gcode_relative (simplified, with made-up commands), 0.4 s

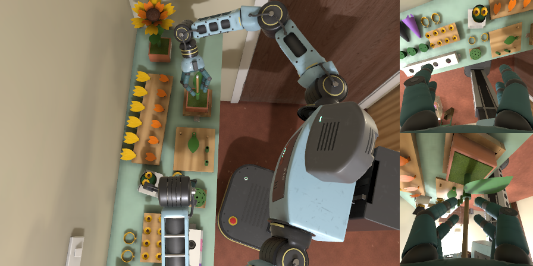R 466 -245 144, -39 56 -73, -79 -62 -5, 29, tips 19 -23 131, 19 22 131, -19 22 131, -19 -22 131. L 367 183 337, 0 0 -100, 0 -100 0, 112, tips 19 66 131, 19 -66 131, -19 -66 131, -19 66 131. Base. Camera 288 254 1284, 9 -28 -95, -94 -33 0

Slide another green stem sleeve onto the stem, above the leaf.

T1 G91 G1 X19.5 Y-30.7 Z73.6 A-0.3 B0.2 C0.4 S29.2
